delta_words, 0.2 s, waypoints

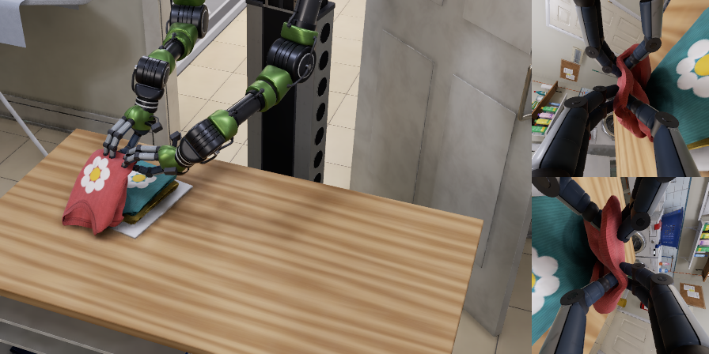R -386 1138 1694, -56 48 -68, -32 -88 -36, 0, tips 0 -9 144, 12 6 147, -12 5 148. L -334 1138 1648, -96 21 16, 25 93 26, 1, tips 0 10 146, 12 -9 148, -12 -8 148. Base. Camera 1293, 1 58 81, 100 -1 0

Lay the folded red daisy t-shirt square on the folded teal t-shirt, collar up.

R right 10 down 9 away 13 ccw 1t500531480i500474485m500471483 L right 12 down 8 away 14 tipnear 1 ccw 1 close 1t500466477i500529483m500529484 B500500500
